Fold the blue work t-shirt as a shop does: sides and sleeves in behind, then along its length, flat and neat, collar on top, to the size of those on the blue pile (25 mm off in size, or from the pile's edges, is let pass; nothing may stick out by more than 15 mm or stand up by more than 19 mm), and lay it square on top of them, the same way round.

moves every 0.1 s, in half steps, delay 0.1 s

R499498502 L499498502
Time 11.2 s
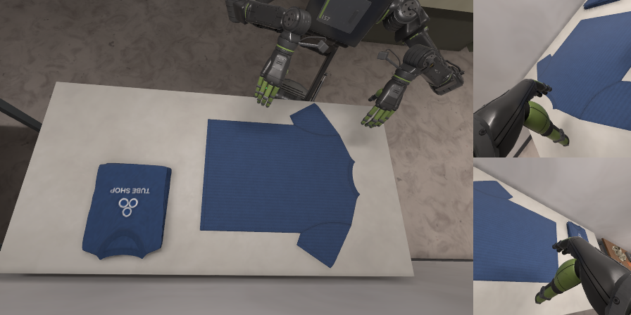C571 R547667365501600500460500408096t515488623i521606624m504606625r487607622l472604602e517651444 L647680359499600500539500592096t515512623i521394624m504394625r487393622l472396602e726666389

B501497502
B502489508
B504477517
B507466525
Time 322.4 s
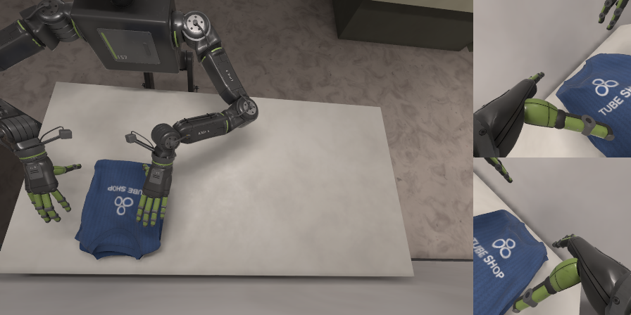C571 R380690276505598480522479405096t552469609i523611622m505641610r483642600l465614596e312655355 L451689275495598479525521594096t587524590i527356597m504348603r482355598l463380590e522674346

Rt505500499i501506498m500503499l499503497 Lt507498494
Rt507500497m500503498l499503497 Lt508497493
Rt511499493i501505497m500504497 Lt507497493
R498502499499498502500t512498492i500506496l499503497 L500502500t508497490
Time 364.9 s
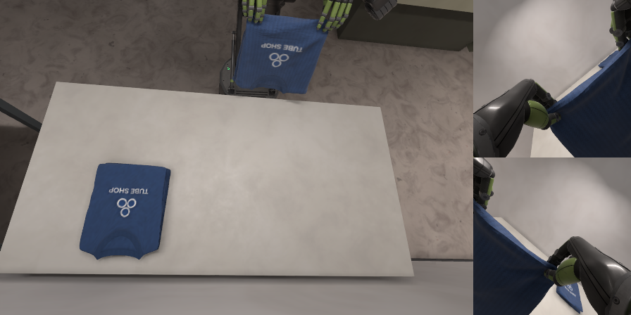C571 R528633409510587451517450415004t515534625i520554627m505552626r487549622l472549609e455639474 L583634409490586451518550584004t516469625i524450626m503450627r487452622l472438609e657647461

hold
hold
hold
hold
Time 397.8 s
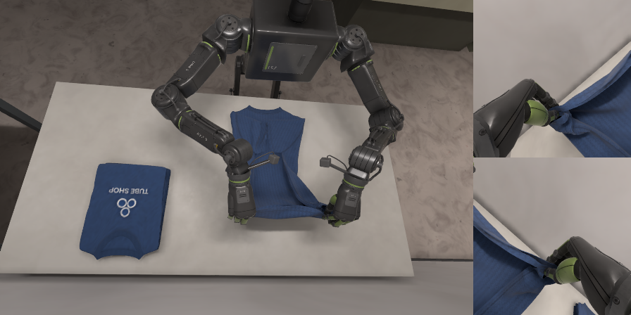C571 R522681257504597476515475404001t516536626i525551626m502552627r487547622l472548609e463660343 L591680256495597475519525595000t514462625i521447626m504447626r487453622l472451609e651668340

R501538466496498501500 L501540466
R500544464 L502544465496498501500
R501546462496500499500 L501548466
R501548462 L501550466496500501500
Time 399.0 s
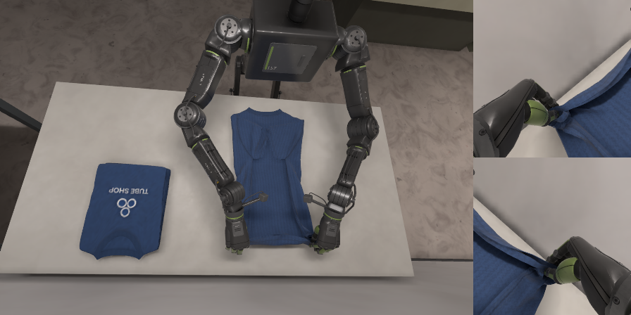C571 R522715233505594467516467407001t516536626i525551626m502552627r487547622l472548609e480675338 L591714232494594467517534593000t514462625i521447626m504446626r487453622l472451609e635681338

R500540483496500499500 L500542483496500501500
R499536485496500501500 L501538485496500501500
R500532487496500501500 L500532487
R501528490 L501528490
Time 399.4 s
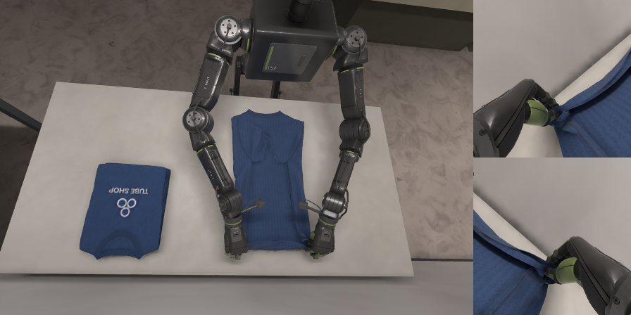C571 R522725228506593464516464408001t516536626i525551626m502552627r487547622l472548609e486678337 L591723228493593464517536592000t514462625i521447626m504446626r487453622l472451609e629682338

R503522492498500499500 L500520494497500501500
R501510498 L501510498
R499500502
L499498504
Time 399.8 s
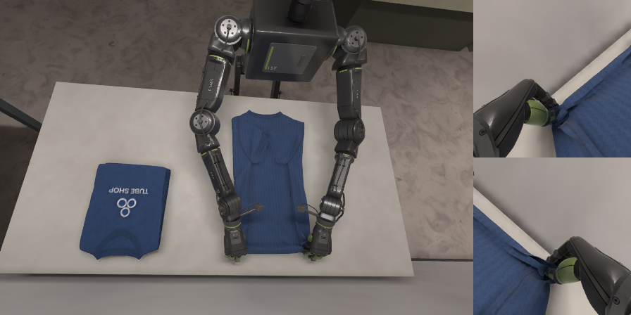C571 R522729226506593463516463409001t516536626i525551626m502552627r487547622l472548609e490679336 L591727226493593463517537591000t514462625i521447627m504446626r487453622l472451609e625682337

hold
hold
hold
R502496505 L500496506
R502494507
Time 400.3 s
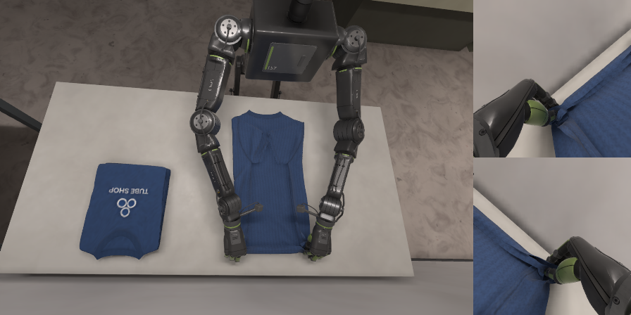C571 R522729226506593463516463409001t516536626i525551626m502552627r487547622l472548609e490679336 L591727226493593463517537591000t514462625i521447627m504446626r487453622l472451609e625682337

hold
hold
L501498504
hold
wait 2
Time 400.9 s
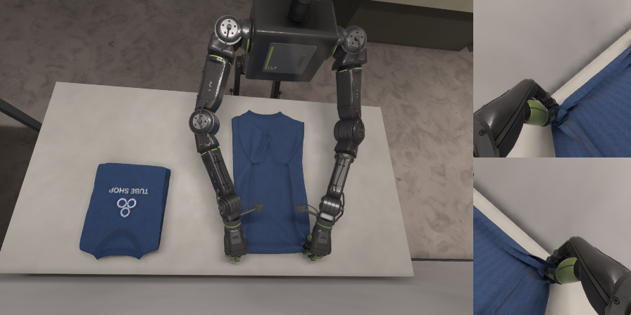C571 R522728227506593463516463409001t516536626i525551626m502552627r487547622l472548609e489679337 L591727226493593463517537591000t514462625i521447627m504446626r487453622l472451609e626682337

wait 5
Lt503476491
Rt501518493i496492497m502496497r499505501l499506501 Lt502484494i499509497m500502498r499495501l499495501
R501496503t499498498i497508501m501510499r499519502l497516502 Lt501504499i500491501m500489500r499484501l497483502
Rt499482499i499524500m501521499r499531502l499527501 Lt501521500i500479500m500478500r500475500l499472501
Rt499476500i499524500m500526500r500521500l502526499 Lt501526500i500476499m500482500r501477500
Rt500480500i498517499m501517499r502509498 Lt501524499i500484499m500488499r501487499
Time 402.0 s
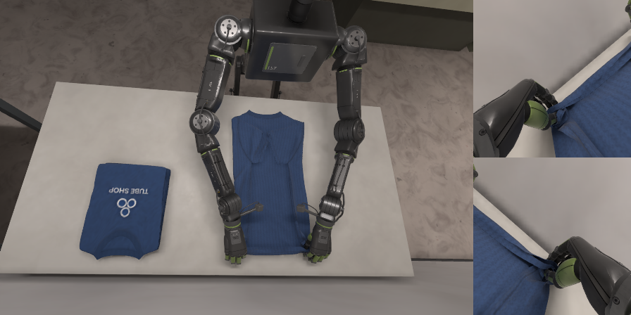C571 R523728226506593463516463409033t515522625i523570627m504572626r486574624l471574611e489679336 L591727226493593463517537591033t515476625i521429627m504428626r487429623l470426611e626682337

Ri498510499m500508499r501506498l502508499 Lt500517498i500492498m500493499r501491499l502492498
Rt500497499i499505499 Lt500513498i500497499r500495499
Rt499500500
Rt500501500 Lt500507500
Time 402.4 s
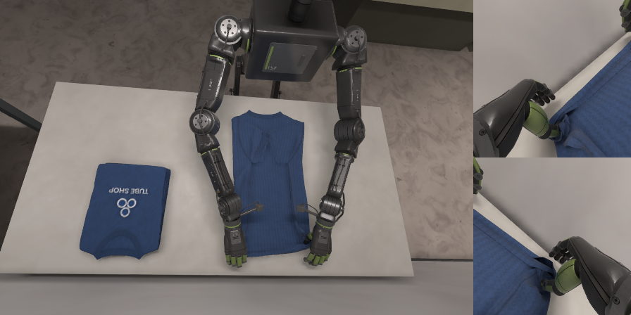C571 R523728226506593463516463409051t515514624i521579625m504580625r487580622l472582610e489679336 L591727226493593463517538591054t515490622i521421625m504421625r488421622l472418609e626682337

Lt500504501
Lt501503501
L502502505t500503501
Lt500503501
Lt500502501
Lt500502501
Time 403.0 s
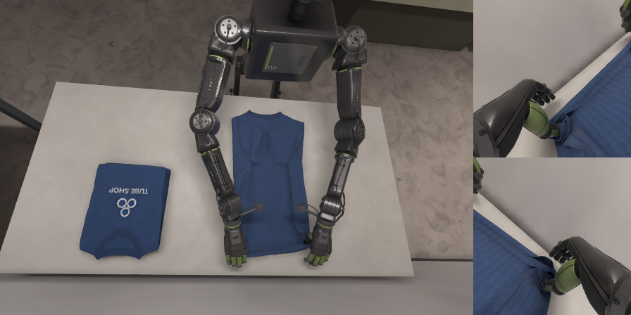C571 R523728226506593463516463409050t515515624i521580625m504580625r487580622l472582610e489679336 L591727226493593463517537591053t515489624i521421625m504421625r487420622l472418609e626682337

R501496503 L501502503t500501501
R501494503 L501500503t500501501
R501492503 L501498504t500500501
R499492502 L502496505
R499490504 L503494503t500499500
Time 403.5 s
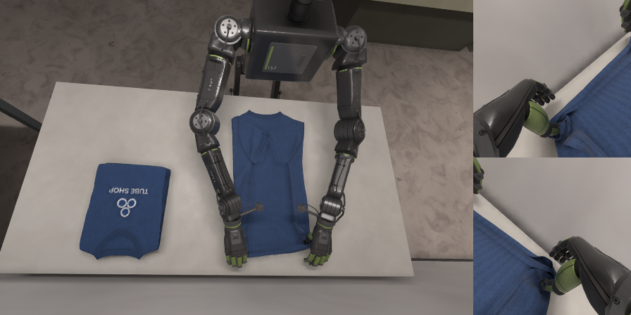C571 R523728226506593463516463409050t515515624i521580625m504580625r487580622l472582610e489678336 L591726226493593463517537591053t515489625i521421625m504421625r487420622l472418609e626682337

R501482504 L501486504t499498500
R502474505 L500476506
R502470507 L500468506t500498499e512486496
R499468508 L501464504
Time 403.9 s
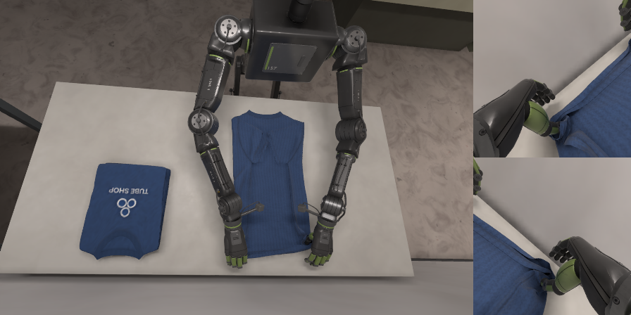C571 R523724226506593463516463409050t515515624i521580625m504580625r487580622l472582610e487677336 L591723226493593463517537591051t515487625i521421625m504421625r487420622l472418609e628681337

R500464511 L499462508
R499462515502500501500 L501460515503500499500
R502460520504500501500 L502460520
R500460523 L501460522503500499500
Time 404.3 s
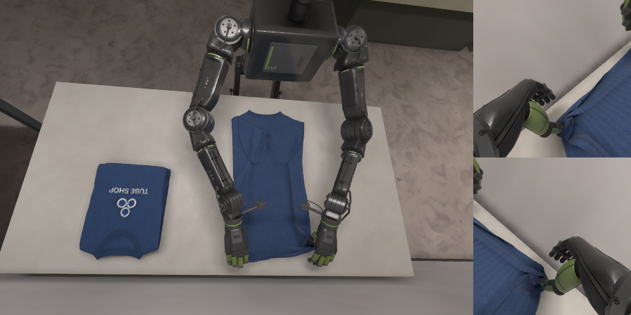C571 R522716228506593464516464408050t515515624i521580625m504580625r487580622l472582610e482674337 L591715228494593464517536592050t515486624i521421625m504421625r487420622l472418609e633679337

R502464524503500499500e478484503 L500464523504500499500
R501468522504500499500e483482500 L499466521
R499480515e492488499 L499478515
R500492506
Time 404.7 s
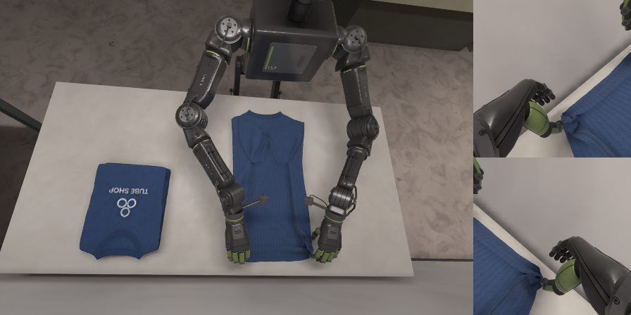C571 R523709233506594466516466407050t515515624i521580625m504580625r487580622l472582610e478671338 L591709232494594466517535592050t515486624i521421625m504421625r487420622l472418609e638678338

hold
R501498503
hold
hold
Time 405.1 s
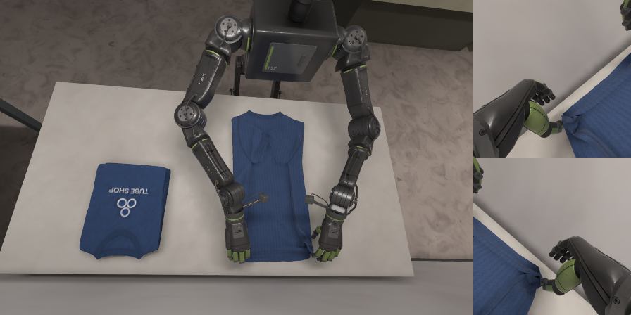C571 R523709233506594467516466407050t515515624i521580625m504580625r487580622l472582610e478671338 L591708232494594466517534592050t515486624i521421625m504421625r487420622l472418609e638678338

hold
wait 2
R501496522500498500500 L501494522500502500500
R504492544500496500500 L502492543500504500500
R502490560500494500500 L505492559500506500500
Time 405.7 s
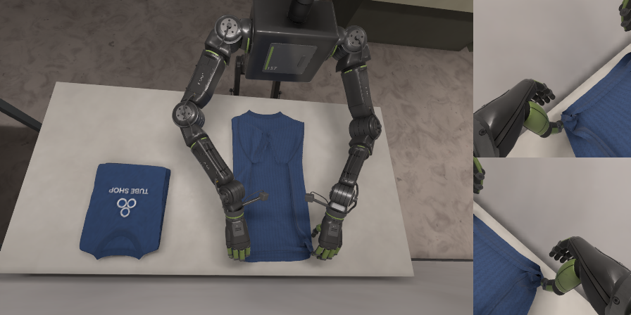C571 R523709237506594467517466408050t515515624i521580625m504580625r487580622l472582610e474672340 L591708237494594466518534592050t515486624i521421625m504421625r487420622l472418609e642679340

R503488569500492500500 L504490567500508500500
R503490575500492500500 L504490573500510500500e555510530
R504490578500490500500 L502490577500510500500e554506532
R506492579500490500500 L504492580502510501500e551506535
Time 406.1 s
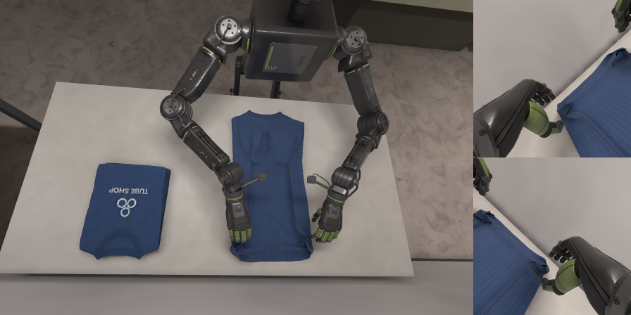C571 R524707253508594466523465409050t515515624i521580625m504580625r487580622l472582610e462674347 L592706252492594466524535591050t515486624i521421625m504421625r487420622l472418609e654682347

R506490579500490500500 L504492580502510501500e547506536
R503490575502490501500 L503490575502508501500e542502532
R503490569503492499500 L501490568500508500500
R502492560503494499500 L503492558500508500500
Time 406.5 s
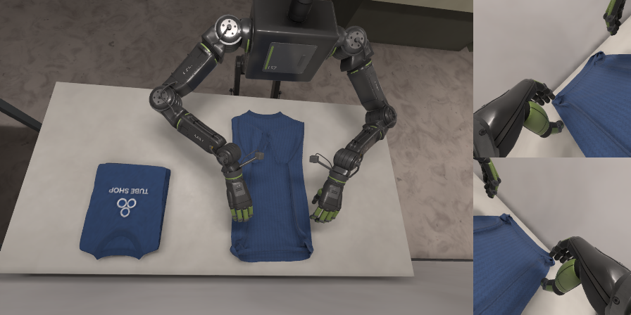C571 R525705269511594467529466411050t515515624i521580625m504580625r487580622l472582610e453674355 L593705269489594467530535589050t515486624i521421625m504421625r487420622l472418609e664683355

R502494547500494500500 L502494547502506501500
R503494527 L501496528
hold
R499500502
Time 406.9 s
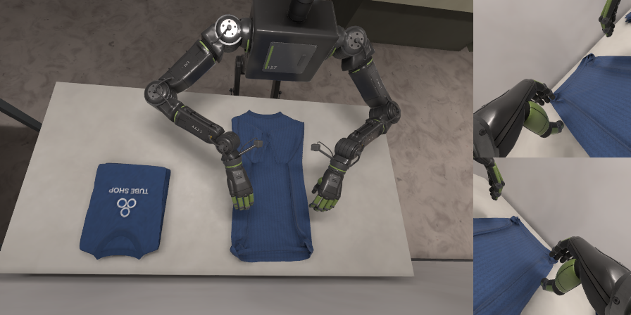C571 R525704275511594467531465412050t515515624i521580625m504580625r487580622l472582610e451674358 L593704275488594468532534588050t515486624i521421625m504421625r487420622l472418609e667683358

hold
hold
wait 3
L500498500
hold
